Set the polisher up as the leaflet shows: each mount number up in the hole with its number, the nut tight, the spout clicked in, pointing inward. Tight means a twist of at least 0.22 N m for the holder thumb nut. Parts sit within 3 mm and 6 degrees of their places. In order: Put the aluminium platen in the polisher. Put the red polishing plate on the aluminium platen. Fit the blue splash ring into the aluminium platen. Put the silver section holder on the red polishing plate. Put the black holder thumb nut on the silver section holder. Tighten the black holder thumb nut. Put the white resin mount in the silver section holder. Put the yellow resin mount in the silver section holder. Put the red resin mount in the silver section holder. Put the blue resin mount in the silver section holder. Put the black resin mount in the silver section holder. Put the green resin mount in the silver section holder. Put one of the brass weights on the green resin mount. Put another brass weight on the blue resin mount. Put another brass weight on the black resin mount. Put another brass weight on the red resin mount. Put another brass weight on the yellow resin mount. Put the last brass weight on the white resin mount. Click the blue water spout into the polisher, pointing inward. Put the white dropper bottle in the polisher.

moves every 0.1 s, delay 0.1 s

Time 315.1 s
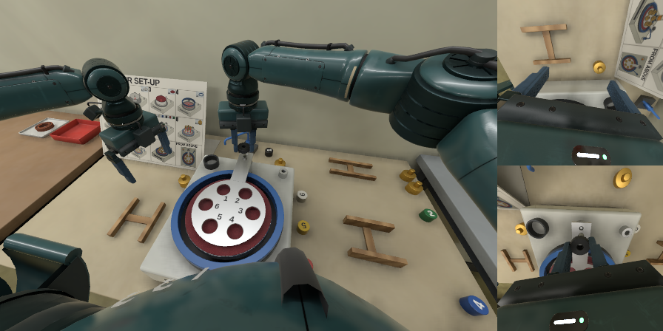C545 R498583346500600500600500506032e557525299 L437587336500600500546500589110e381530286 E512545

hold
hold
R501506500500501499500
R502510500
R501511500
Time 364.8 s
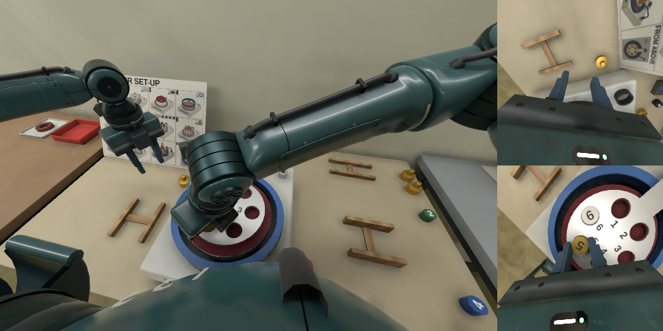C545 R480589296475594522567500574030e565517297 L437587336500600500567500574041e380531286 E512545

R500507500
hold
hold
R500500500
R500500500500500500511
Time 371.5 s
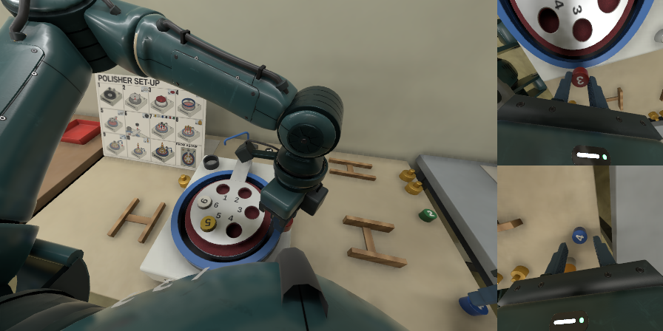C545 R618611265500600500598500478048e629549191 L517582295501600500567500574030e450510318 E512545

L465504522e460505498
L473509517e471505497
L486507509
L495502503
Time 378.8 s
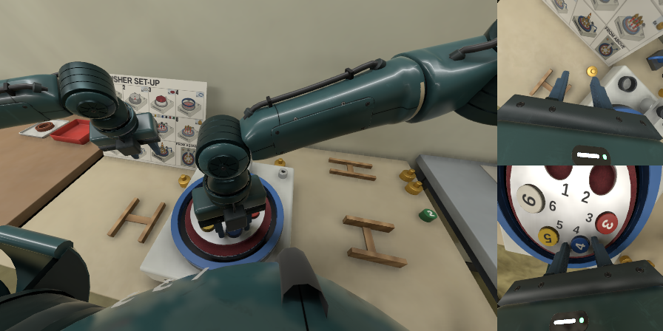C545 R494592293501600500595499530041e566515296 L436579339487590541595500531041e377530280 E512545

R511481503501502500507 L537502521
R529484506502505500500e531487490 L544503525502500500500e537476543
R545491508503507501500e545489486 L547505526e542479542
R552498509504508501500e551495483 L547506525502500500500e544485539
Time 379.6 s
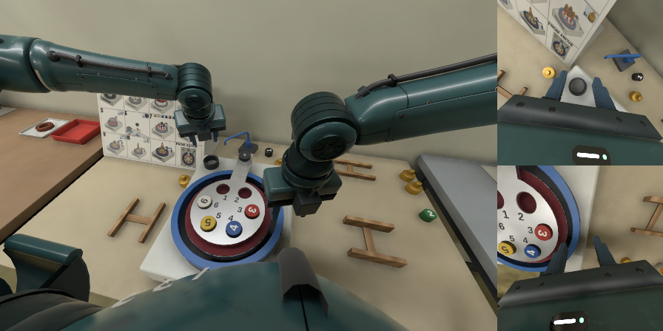C545 R525586299499600507599500513048e594511286 L472584359486589544595500530048e408517310 E512545

R553505509504509500500e544507467 L545512526502500500500
R553505510504509500500e541510465 L544514525502500500500
R554505510504508500500e537513463 L544515526503500500500
R554506510504508499500e534513462 L544517526
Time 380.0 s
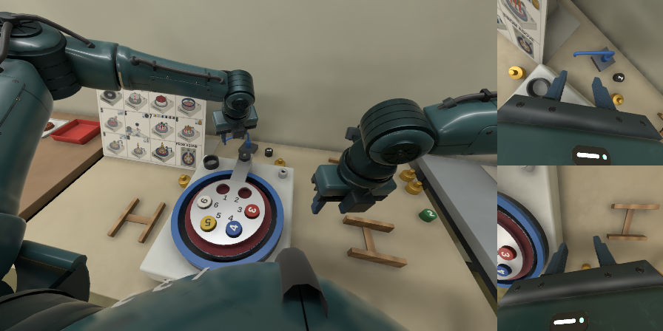C545 R547588303500599513600500500048e613514272 L491589370485588546595500531048e428520319 E512545

R553507509504509499500e529514462 L543520525502501501500
R553508510504509499500e527516461 L541523525502501501500
R554509510504509499500e522516462 L539525523503500500500
R554509510503509499500 L536528522503500500500
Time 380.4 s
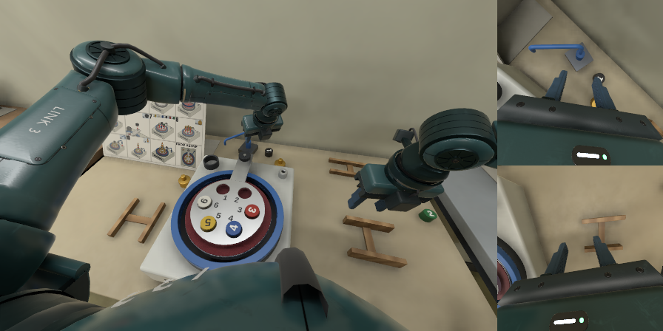C545 R570591307502598519599500488048e627521255 L510598380485586548595500530048e450528323 E512545

R553509510504508499500 L530527519
R553511509504508499500 L522524515
R552513509504509499500 L513516509502500500500
R552513509504509499500 L505507504
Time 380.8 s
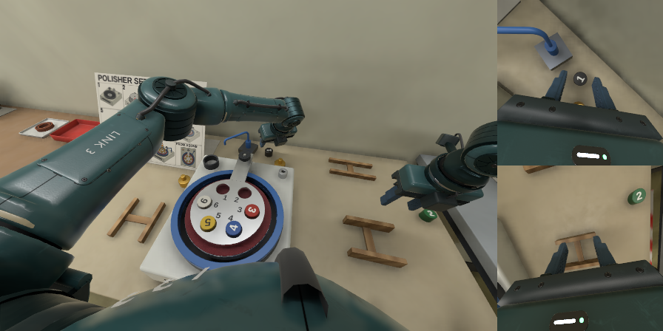C545 R592596311505597523597500476048e634528241 L522609387485585550595500530048e467539322 E512545

R552514509504509498500e504508481 L500501502
R552516509504509498500 L499500501
R550518509504508498500
R548521508503508498500
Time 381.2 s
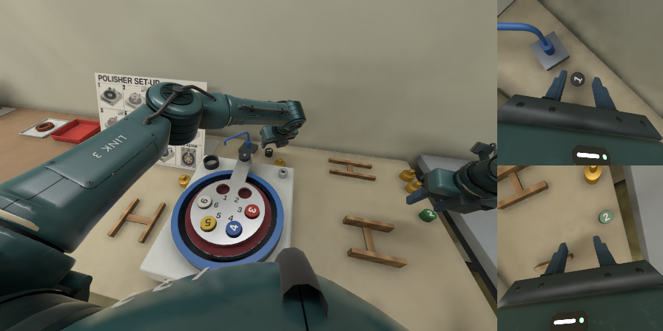C545 R614602315511596528593500463048e636532232 L522610387484585551595499530048e470541321 E512545

R541520507503507499500
R532517506503506499500
R520511504502504499500
R508505502
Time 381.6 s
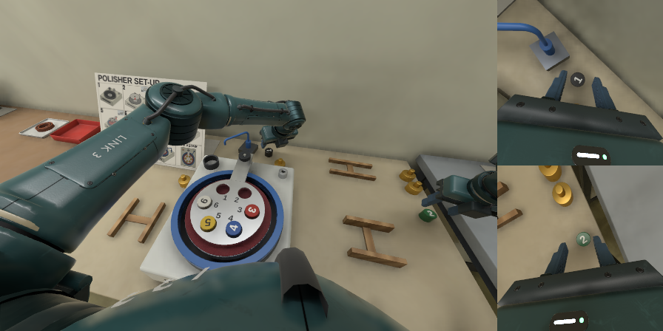C545 R630610317515594530589500455048e636536231 L522610387484585551595499530048e469541321 E512545

hold
R500499500
hold
L500504500
L500512500
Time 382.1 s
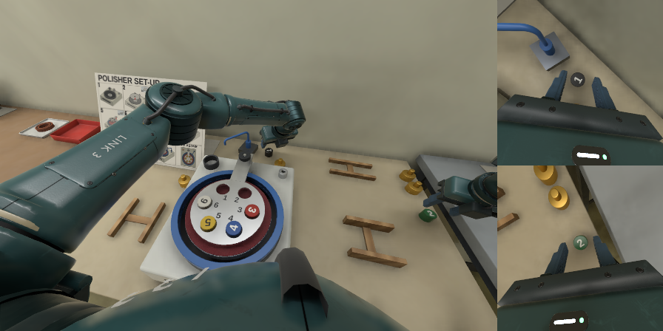C545 R631611318515594530589500454048e636536231 L522610387484585551595499530048e469541321 E512545

L500518500
L499518500
L499513500
hold
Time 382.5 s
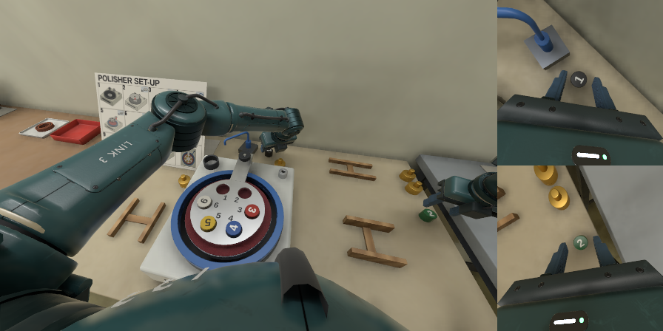C545 R631611318515594530589500454048e636536231 L522616387484585551595499530048e470545320 E512545

L500501500499500500500
hold
L500500500500500500460
L500500500500500500460
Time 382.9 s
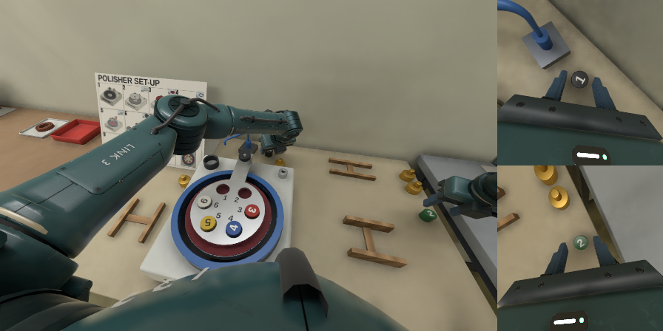C545 R631611318515594530589500454048e636536231 L522617387484585550595499531048e471546320 E512545

L500500500500500500460
L500500500500500500466
hold
hold
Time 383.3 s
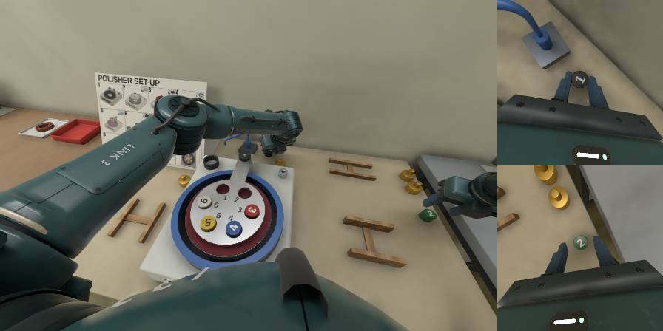C545 R631611318515594530589500454048e636536231 L522617387484585550595499530030e471546320 E512545

L500495500
L500486500
L499473494500497500500
L497462482500492500500e492470503
Re500503499 L495457470500488500500e489463502
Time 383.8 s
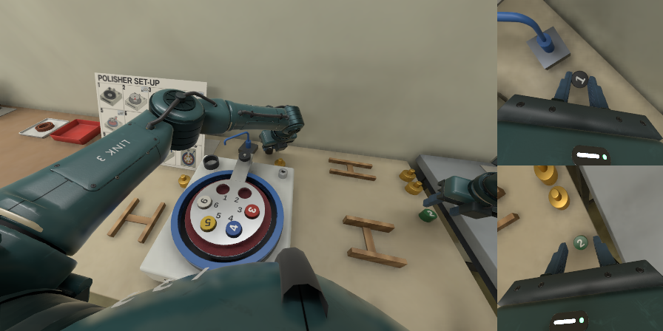C545 R631611318515594530589500454048e636536231 L522612386484585550595499532030e469543321 E512545

L492458463500486501500
L490462459499485501500
L488463457499485500500
R500500500 L486466455499485500500
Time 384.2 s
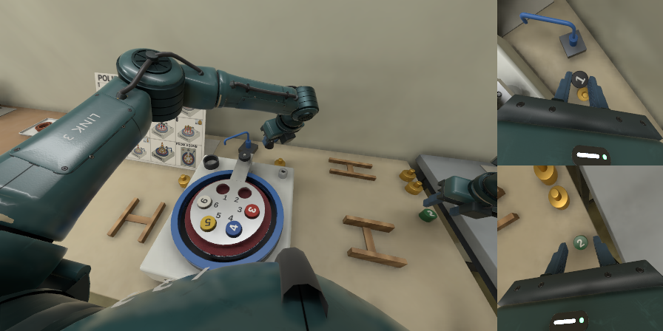C545 R631611318515594530589500454048e636537231 L519594372475585547587499549030e464528321 E512545

L483468453499485501500e487474496
L480473452499485501500e486476496
L476477451499485500500e483479496
L472484451500485500500e481482496
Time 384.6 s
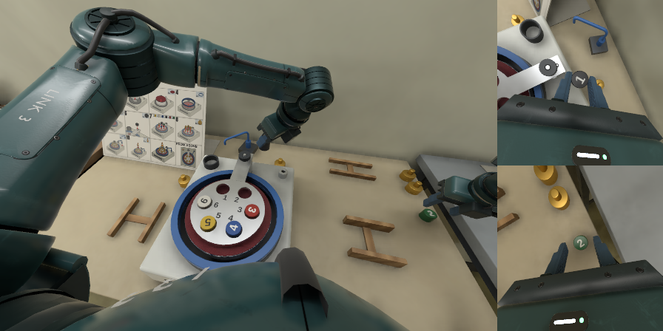C545 R631611318515594530589500454048e636537231 L512581352466585540575499566030e458518320 E512545

L468491452499485501500e482477493
L465500454499485501500e481481494
L461508457499485501500e477493498
L462514464499487500500e477501500
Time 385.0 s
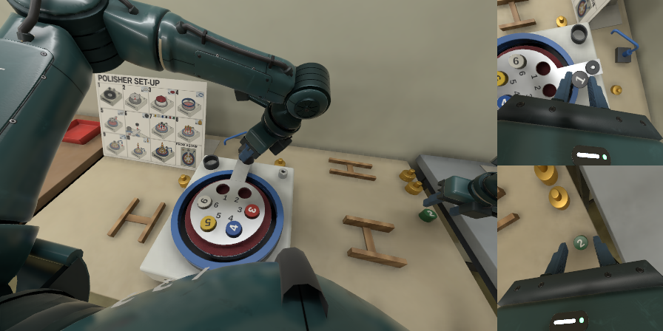C545 R631611318515594530589500454048e636537231 L499577333458585532560499580030e450509318 E512545

L467516473499489500500
L478513482499492500500
L490507491
hold
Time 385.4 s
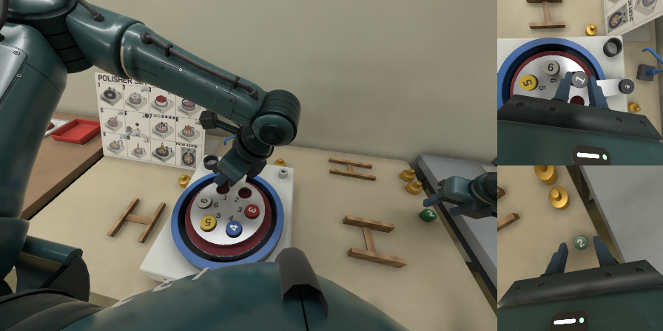C545 R631611318515594530589500454048e636537231 L486582321454585525547500588030e441510318 E512545

L500500500500499501500
hold
L500500500500500500500
R500505500 L500503500
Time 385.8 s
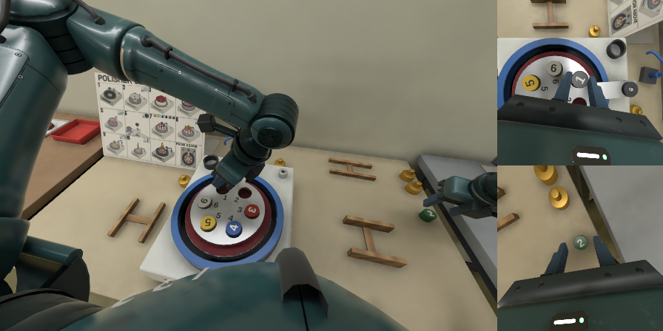C545 R631611318515594530589500454048e636537231 L485583320453585524546500589030e441510318 E512545

R499513500 L500508500
R499518501 L500511500
R499518501 L500510500
R500513500 L500509499
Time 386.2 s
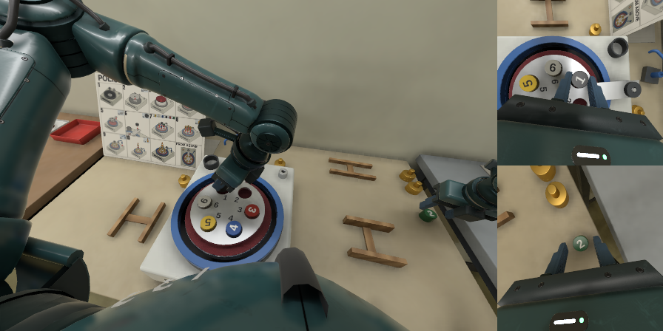C545 R631615318515594530589500454048e636537232 L485585320453585524546500589030e441512319 E512545

R500507500 L500511499
L500511500
hold
L500501500
